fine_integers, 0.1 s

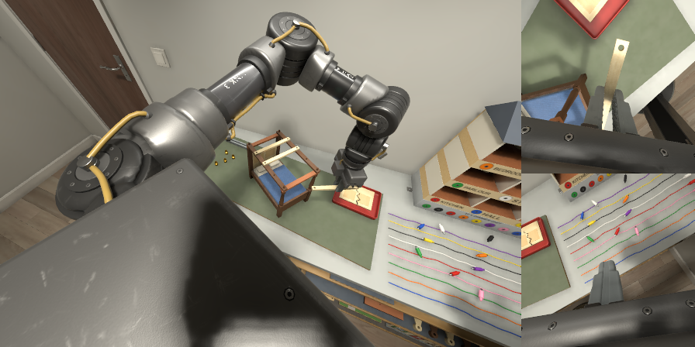R 488 -321 1095, 57 6 -82, 9 -100 -1, 0. L 521 117 1016, 1 0 -100, -66 -75 0, 13. Base. Head 46 53. Camera 102 53 1532, 42 43 -80, 72 -69 0
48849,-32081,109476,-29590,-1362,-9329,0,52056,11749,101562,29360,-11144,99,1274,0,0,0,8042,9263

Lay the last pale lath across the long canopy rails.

48823,-32075,109497,-29595,-1361,-9338,15,50737,15519,105948,30259,-8554,-29,0,-2,0,-1,8035,9258
